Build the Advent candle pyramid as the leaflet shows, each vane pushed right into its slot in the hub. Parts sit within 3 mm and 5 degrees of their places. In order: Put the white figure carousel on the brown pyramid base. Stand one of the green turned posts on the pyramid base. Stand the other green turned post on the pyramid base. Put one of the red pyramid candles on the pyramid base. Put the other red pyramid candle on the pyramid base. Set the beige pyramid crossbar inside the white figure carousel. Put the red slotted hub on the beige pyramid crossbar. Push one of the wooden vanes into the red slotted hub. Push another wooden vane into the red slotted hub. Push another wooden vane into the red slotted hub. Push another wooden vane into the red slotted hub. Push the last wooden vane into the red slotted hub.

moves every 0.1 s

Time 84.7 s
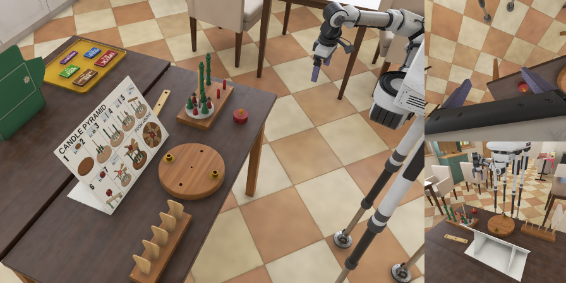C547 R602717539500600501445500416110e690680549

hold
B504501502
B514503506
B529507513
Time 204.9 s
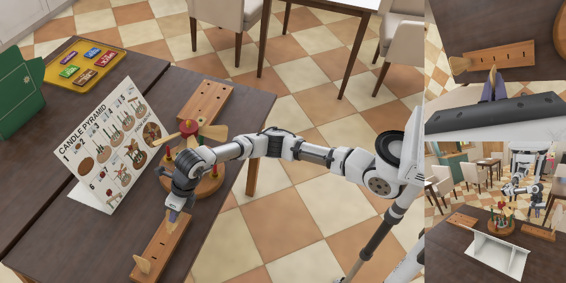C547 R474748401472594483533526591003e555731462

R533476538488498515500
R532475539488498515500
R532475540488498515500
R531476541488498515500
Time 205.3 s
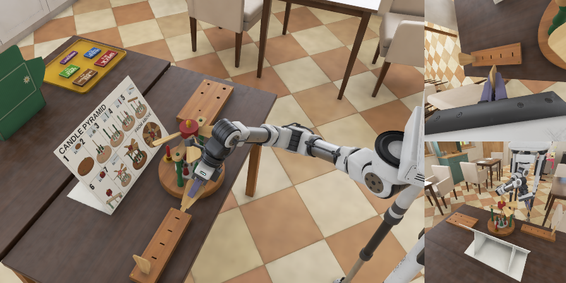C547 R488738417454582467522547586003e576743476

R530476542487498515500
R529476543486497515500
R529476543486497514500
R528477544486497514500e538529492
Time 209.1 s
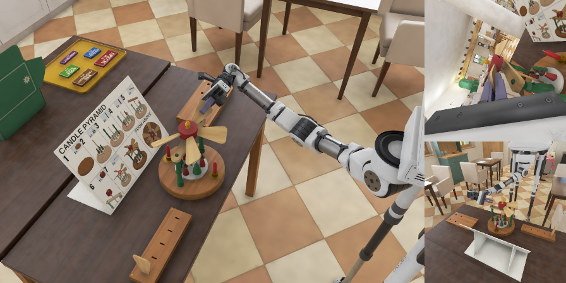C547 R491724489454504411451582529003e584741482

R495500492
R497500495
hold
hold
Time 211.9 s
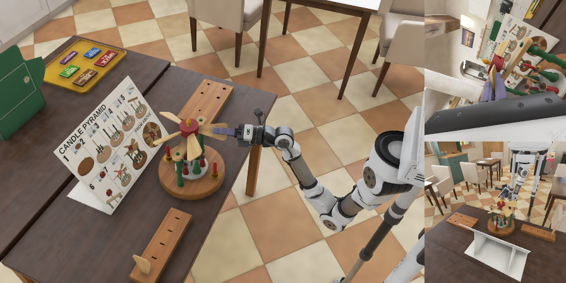C547 R502726470401501514509582556003e613792430

R500500499500501501500
R500500501
hold
hold
hold
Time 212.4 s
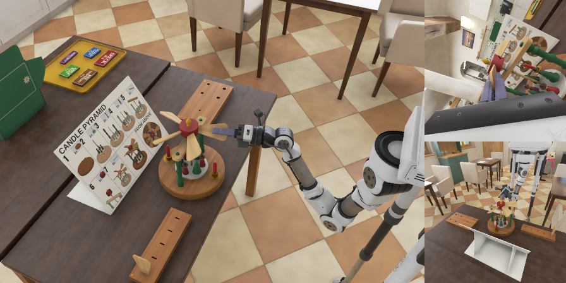C547 R502726470401500515508582556003e613793429

hold
hold
hold
R500499500500500500521
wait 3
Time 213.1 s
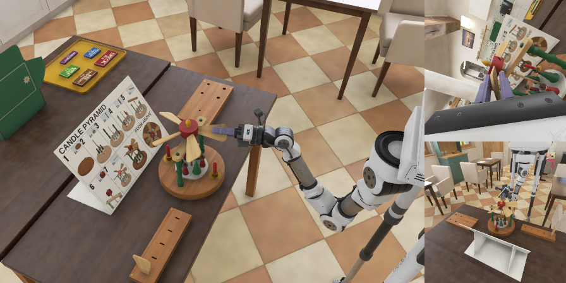C547 R502726470401500515509582556024e613793429

hold
hold
R503501500
R508500499
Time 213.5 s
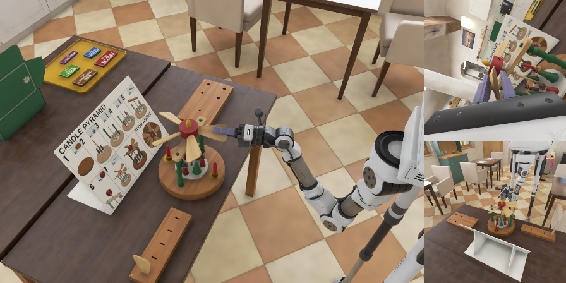C547 R503726470401500515508582556024e613793429

R512502494
R513507487501500499500
R510514477502498498500
R505521466502495495500
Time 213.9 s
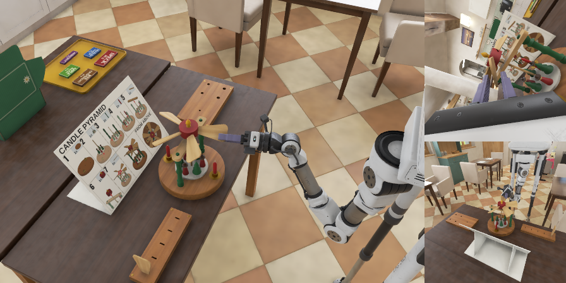C547 R507730463401502513509581558024e615795420

R498527457503492493500
R493529451505490490500
R488529449505489488500
R485528449505488487500
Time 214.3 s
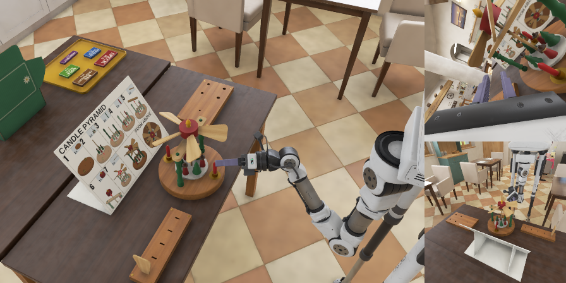C547 R504742443401516500512576564024e617795408

R482527449505487486500
R481524451505487485500
R480521453504487485500
R479519455503488485500e479493545
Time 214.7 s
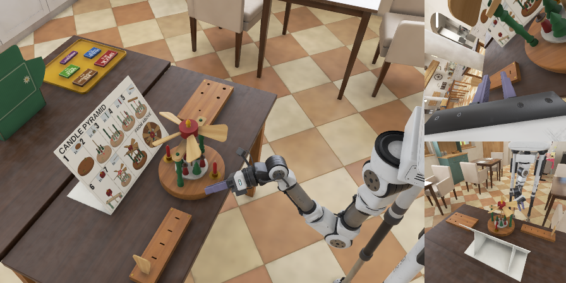C547 R496751423408536484514569571024e613795414

R479517456503488484500e472488553
R480516458504489483500
R479512457503489483500
R478510459503490483500
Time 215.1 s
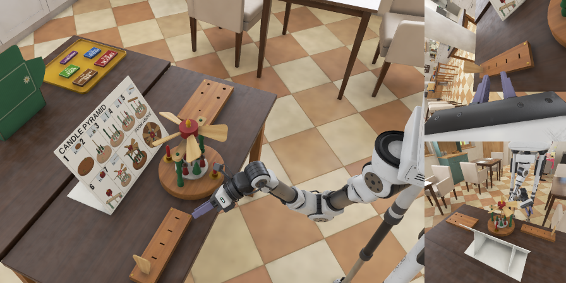C547 R488757406422557473519561577024e599788435

R478507461503490483500
R479505463503491482500
R479502464503492482500
R478500465503493482500
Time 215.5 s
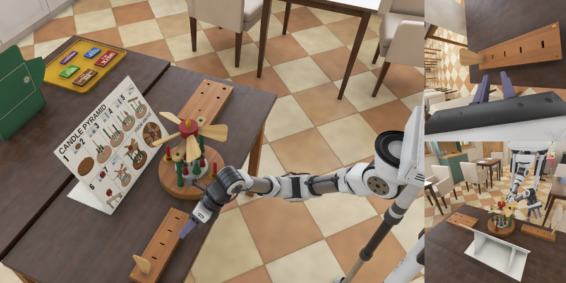C547 R479759390443576468523552582024e576773445

R478497467504495482500
R478494469505496481500
R478491471506496481500
R478489474506497482500
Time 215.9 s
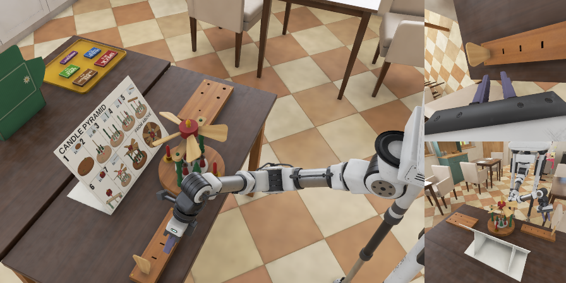C547 R470756378467590472530538587024e554754440

R478488477508499483500
R478488480510500483500e463443467
R478490484511501484500e468440465
R478495490512502486500
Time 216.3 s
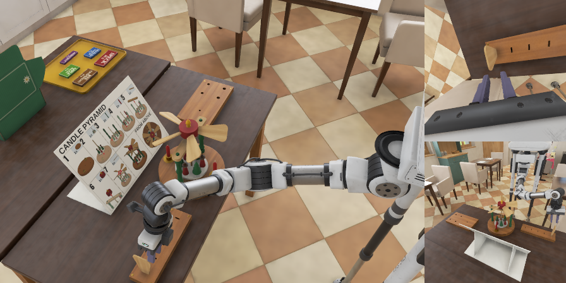C547 R461751369490598484537518591024e538731426

R480506496512502489500
R482521501511502493500
R484532505509501496500
R488535506506501498500
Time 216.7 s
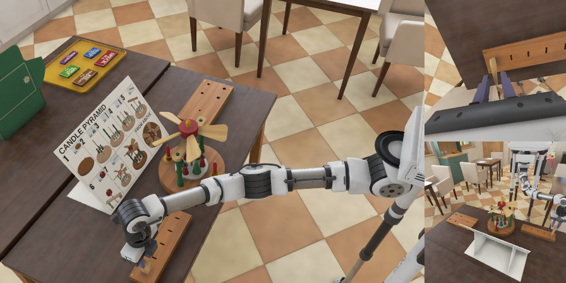C547 R454759369500600498540501592024e534719411

R492530504
R495522503
R497513502
hold
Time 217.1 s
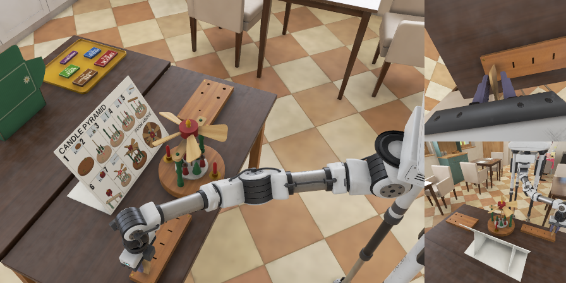C547 R452767370500600500540500591024e534720408

R500502500
hold
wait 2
R500499499
R500499499501500499476
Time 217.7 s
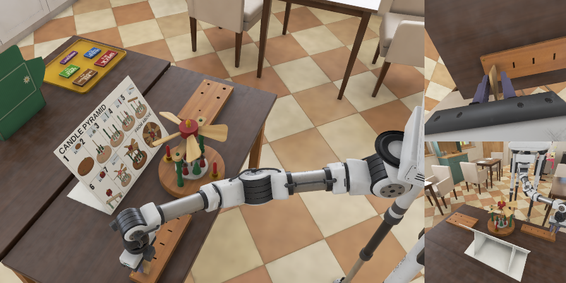C547 R452767370500600500540500591024e534721408

hold
R500500499500500500500
hold
hold
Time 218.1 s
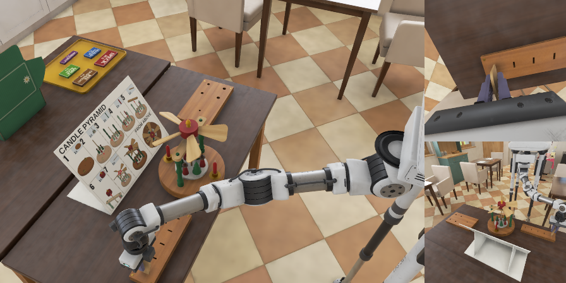C547 R452767370500600500540500591005e534720408

hold
R500499500
R500494500
R500487501
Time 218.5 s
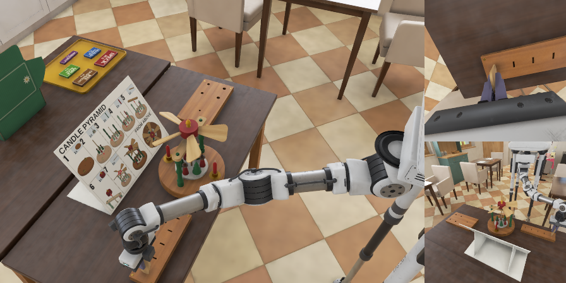C547 R452766370500600500540500591003e534720408

R501482502
R503479505499499502500
R507478513497498505500
R512478523494498508500
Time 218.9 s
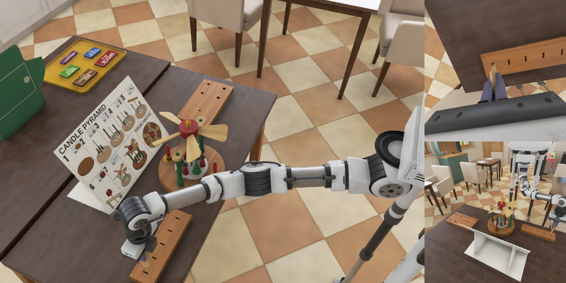C547 R454757373495600498539504592003e534720414

R517475533491497511500
R521471539490497513500e522523569
R523470541490497514500e528522566
R523470541489497514500
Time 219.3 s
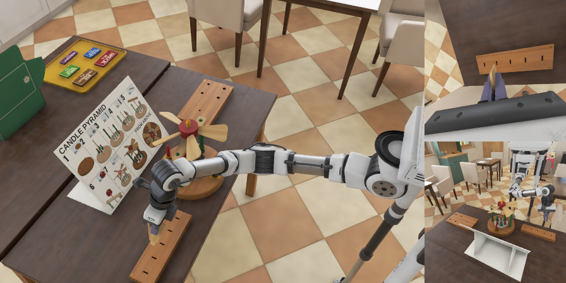C547 R462745389476596484532523592003e542729441

R522471542489496514500
R521470543489496514500
R521471543488497514500
R521471544488497514500
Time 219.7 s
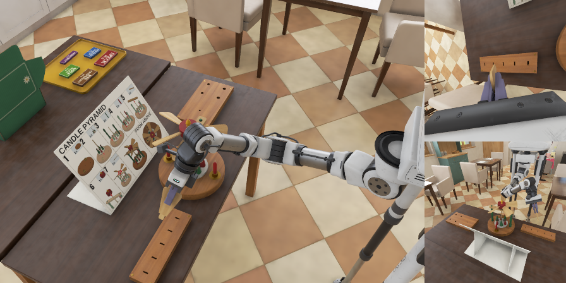C547 R471733407459585468522544587003e556738459

R520472545488497514500
R520472545488497514500e534524519
R520473545487497514500
R521474546487497513500
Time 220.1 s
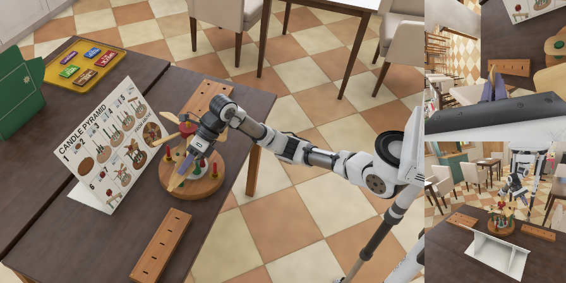C547 R479722425445568452507561579003e570748468

R520475547487497513500
R520476547487497513500
R520478548487496513500
R520479550487496513500
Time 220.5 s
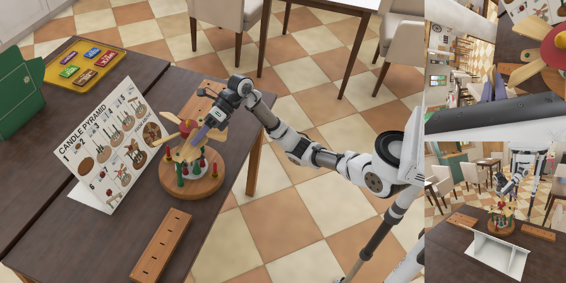C547 R488712445437547438491574566003e581754472

R519481551487495512500
R518483552487495512500e511505503
R517487553487494512500e507502503
R516491553487493512500e505498504
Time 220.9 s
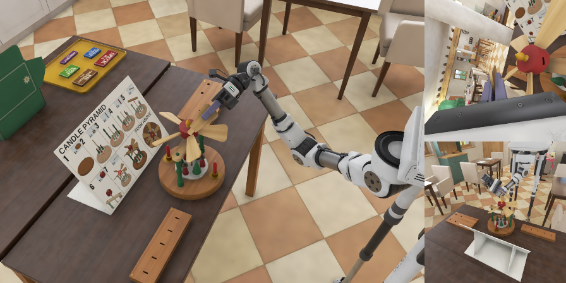C547 R495706467436523427473582550003e587756474

R514497554488492511500e502492507
R511505554490491510500
R505516551492490508500
R500525545495489506500
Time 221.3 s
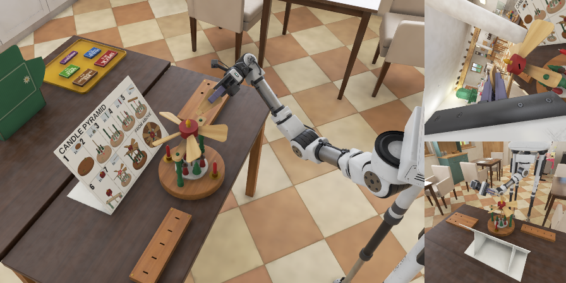C547 R499709488445504416455583533003e586751477

R495531532498490503500
R492532520501492501500
R491527510503494500500e492476507
R493519505503496499500
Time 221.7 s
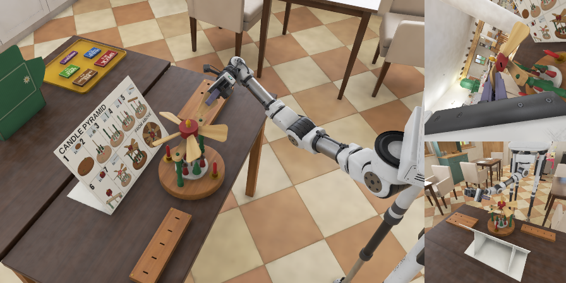C547 R496721496455503411450582528003e581740481

R497510502
hold
hold
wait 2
R497502499
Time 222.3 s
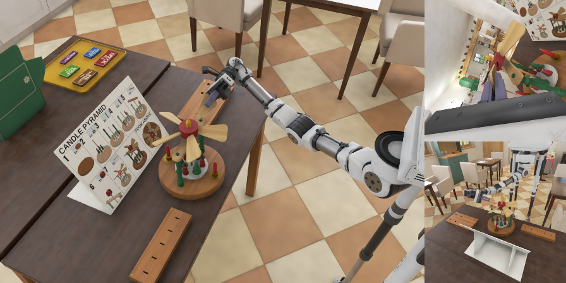C547 R496722496455504411450582529003e581738482

R494503498500499500500
R493504496500498500500
R494503496500498500500
R495503496
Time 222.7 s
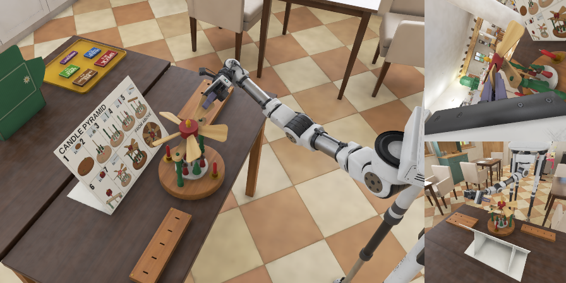C547 R494724495457504410450582528003e578736481

R497501497
R499501496
R499501495
R498501494
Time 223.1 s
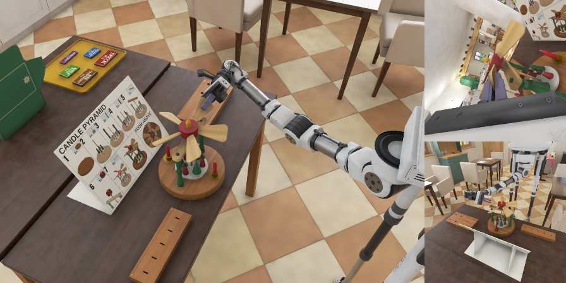C547 R493724493457504410450582528003e578737481

R496500492
R495500490
R495500490
R495500490
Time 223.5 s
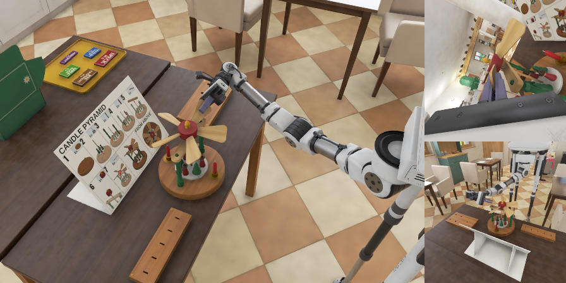C547 R491724490457504410450582528003e578740479

R496500492
R498500495
R499500498
hold
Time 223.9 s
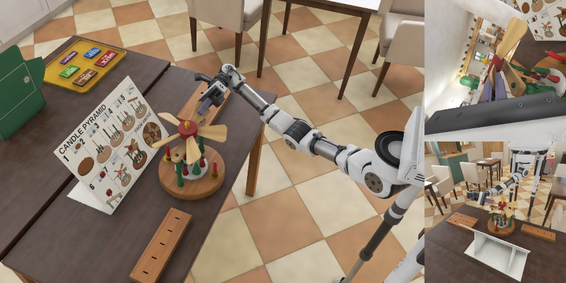C547 R490724488457504410450582528003e578741479

hold
hold
R501501502498499501500
R502503504496499502500
R502504506495499503500
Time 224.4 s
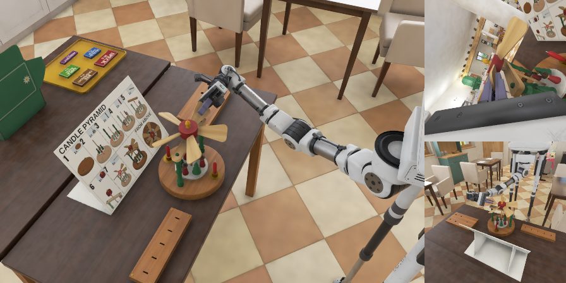C547 R490725489458500409448582524003e578741478

R502504506495499502500
hold
R500501501499500501521
R500500500
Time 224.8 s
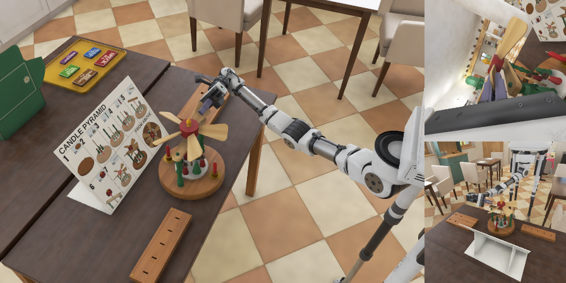C547 R491726490459496409446582521003e577740478

hold
hold
hold
hold
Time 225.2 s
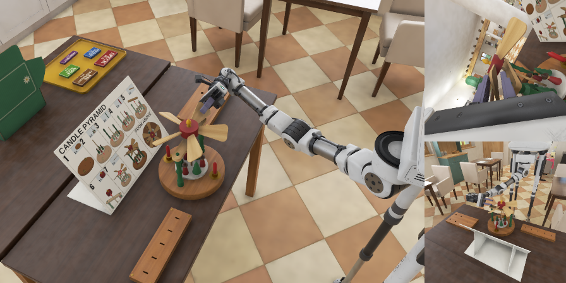C547 R491726490459496409446582521024e577740478

R501500501
R502500506
R505500512500501499500
R508498520500505499500
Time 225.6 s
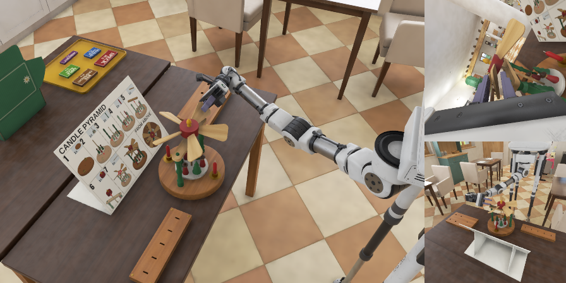C547 R492726493458496409447582521024e577738479

R511496527500511500500
R514491528500515501500
R519486525500518500500
R526476514500517500500
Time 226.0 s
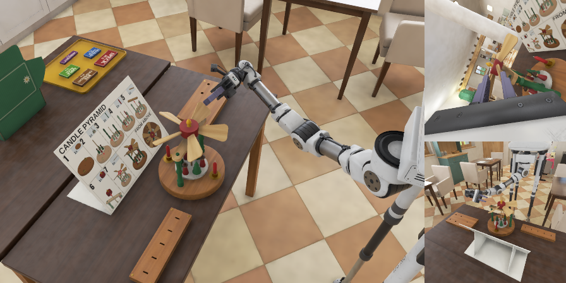C547 R499721504439497421453582533024e587745481

R532469504500515500500
R533467497500509500500
R531470496500505501500
R523479499
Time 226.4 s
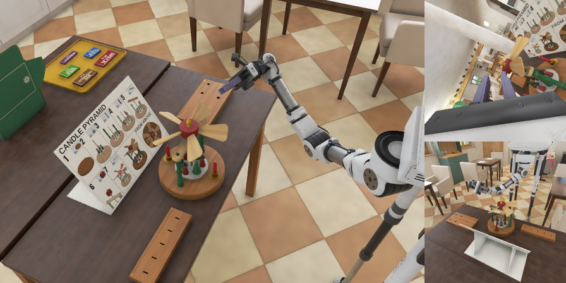C547 R512709503430497429457582539024e598754480

R515488501499500500500
R507494501
hold
hold
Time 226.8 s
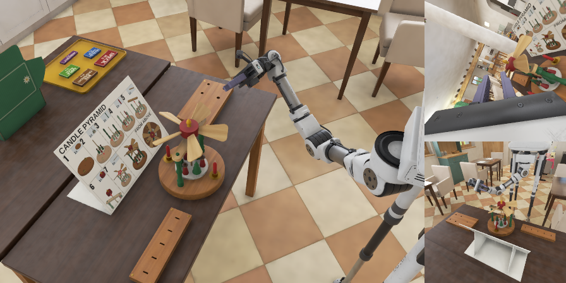C547 R514707504430496429457582538024e600754481

hold
hold
hold
hold
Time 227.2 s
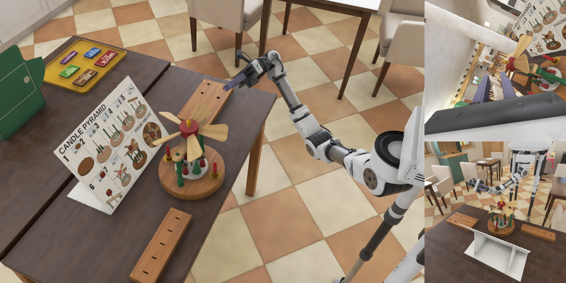C547 R514707504430496429457582538024e600754481

hold
hold
hold
hold
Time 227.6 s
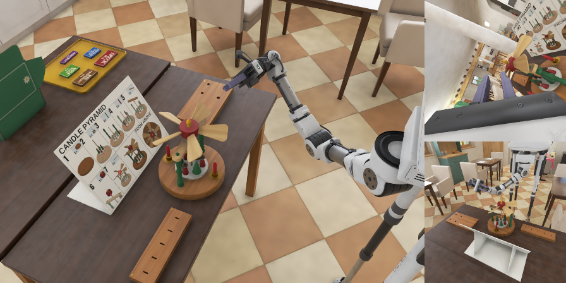C547 R514707504430496429457582538024e600754481

done
